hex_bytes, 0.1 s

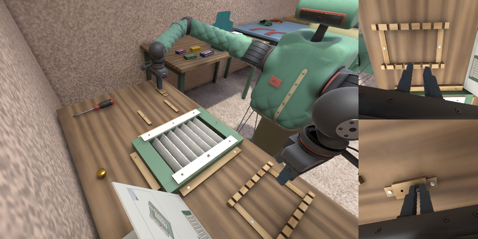R -104 502 854, 0 100 0, -62 0 79, 8. L 281 373 208, 0 100 0, -92 0 -39, 22. Camera 532, 2 67 75, 100 -3 0

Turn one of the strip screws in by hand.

7FB801797800800800FFF70E8778368007FE7E7CD2
